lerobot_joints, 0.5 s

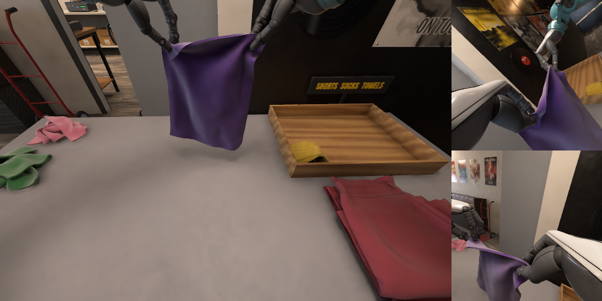R joints 133 35 -98 84 107 -45 51, 623 -61 1193, 5 59 -80, 97 17 18, 0, tips 15 35 125, 21 48 125, 5 49 127. L joints 117 41 -72 86 96 -56 5, 621 118 1192, 30 -30 -91, -64 64 -42, 2, tips 15 -37 125, 21 -54 126, 4 -53 126. Torso joints 221. Base. Head 0 43. Camera 188 0 1279, 73 0 -68, 0 -100 0
{"right_j1.pos": 132.9, "right_j2.pos": 35.3, "right_j3.pos": -98.2, "right_j4.pos": 83.5, "right_j5.pos": 106.6, "right_j6.pos": -45.5, "right_j7.pos": 50.9, "right_grip.pos": 0, "right_thumb_x.pos": 15.2, "right_thumb_y.pos": 35.2, "right_thumb_z.pos": 124.9, "right_index_x.pos": 21.1, "right_index_y.pos": 48.2, "right_index_z.pos": 125.0, "right_middle_x.pos": 4.5, "right_middle_y.pos": 49.3, "right_middle_z.pos": 126.5, "left_j1.pos": 116.9, "left_j2.pos": 41.5, "left_j3.pos": -72.4, "left_j4.pos": 86.3, "left_j5.pos": 96.1, "left_j6.pos": -56.1, "left_j7.pos": 4.8, "left_grip.pos": 2, "left_thumb_x.pos": 14.8, "left_thumb_y.pos": -36.7, "left_thumb_z.pos": 124.6, "left_index_x.pos": 21.1, "left_index_y.pos": -53.5, "left_index_z.pos": 126.2, "left_middle_x.pos": 4.2, "left_middle_y.pos": -53.5, "left_middle_z.pos": 125.6, "t1.pos": 220.5, "forward.pos": 0.0, "left.pos": 0.0, "turn_left.pos": 0.0, "pan.pos": 0.0, "tilt.pos": 42.9}

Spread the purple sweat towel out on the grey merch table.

{"right_j1.pos": 132.9, "right_j2.pos": 35.3, "right_j3.pos": -98.2, "right_j4.pos": 83.5, "right_j5.pos": 106.6, "right_j6.pos": -45.5, "right_j7.pos": 50.9, "right_grip.pos": 0, "right_thumb_x.pos": 19.1, "right_thumb_y.pos": 69.7, "right_thumb_z.pos": 108.4, "right_index_x.pos": 18.2, "right_index_y.pos": 27.3, "right_index_z.pos": 113.4, "right_middle_x.pos": 4.7, "right_middle_y.pos": 35.7, "right_middle_z.pos": 118.7, "left_j1.pos": 116.9, "left_j2.pos": 41.5, "left_j3.pos": -72.4, "left_j4.pos": 86.3, "left_j5.pos": 96.1, "left_j6.pos": -56.2, "left_j7.pos": 4.8, "left_grip.pos": 0, "left_thumb_x.pos": 19.4, "left_thumb_y.pos": -70.8, "left_thumb_z.pos": 107.9, "left_index_x.pos": 18.9, "left_index_y.pos": -29.0, "left_index_z.pos": 113.9, "left_middle_x.pos": 4.9, "left_middle_y.pos": -42.7, "left_middle_z.pos": 119.6, "t1.pos": 220.6, "forward.pos": 0.0, "left.pos": 0.0, "turn_left.pos": 0.0, "pan.pos": 0.0, "tilt.pos": 42.9}
